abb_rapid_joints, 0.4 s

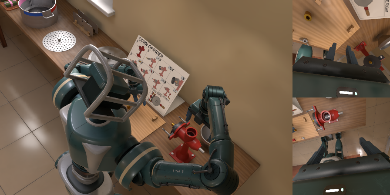R joints -15 133 42 115 136 -89 46, 340 -241 1208, 0 0 -100, 0 -100 0, 110. L joints 39 51 -45 110 83 -80 76, 413 161 910, 0 -49 -87, 51 -75 42, 32. Torso joints 425. Base. Camera -320 -521 2154, 48 43 -76, 74 -66 10
T_ROB_R: MoveAbsJ [-14.9,133.0,41.7,114.8,135.6,-88.6,46.0], vmax, fine, tool0;
T_ROB_R: g_MoveTo 110.0;
T_ROB_L: MoveAbsJ [38.5,50.5,-45.3,110.5,82.7,-79.6,75.6], vmax, fine, tool0;
T_ROB_L: g_MoveTo 31.5;
Set_torso [424.6];
Set_base [0.0,0.0,0.0];

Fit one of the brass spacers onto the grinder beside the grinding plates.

T_ROB_L: MoveAbsJ [42.2,52.1,-51.3,111.7,72.1,-89.1,79.2], vmax, fine, tool0;
Set_base [-0.1,0.0,0.0];
